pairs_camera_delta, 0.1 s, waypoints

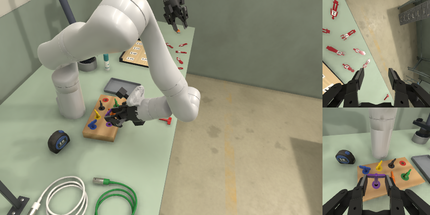R -178 25 819, -83 11 55, 37 -63 68, 41. L 98 -428 1155, 39 80 45, 73 3 -68, 56. Camera 717, 9 -70 -71

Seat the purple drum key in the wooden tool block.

R: position x=+0 y=+4 z=+4 rotation rx=-0.5 ry=+0.2 rz=+0.1 grip=-8 | L: position x=+0 y=+1 z=+0 rotation rx=-0.2 ry=-0.4 rz=+0.6
